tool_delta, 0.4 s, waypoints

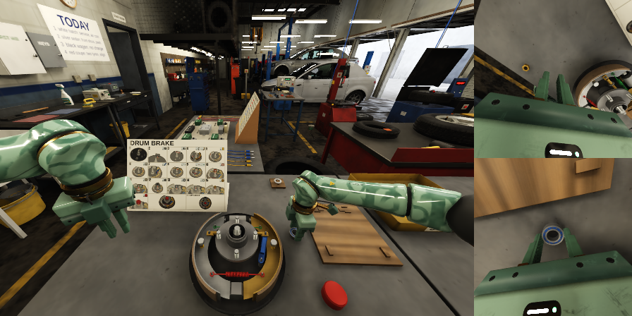R 210 512 352, 1 100 0, 0 0 -100, 41. L -272 326 230, 0 100 1, 89 -1 46, 16. Base. Head 0 31. Camera 1395, 0 51 86, 100 0 0

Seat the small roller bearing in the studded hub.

R498501484500500500490 L500500500 B500500500
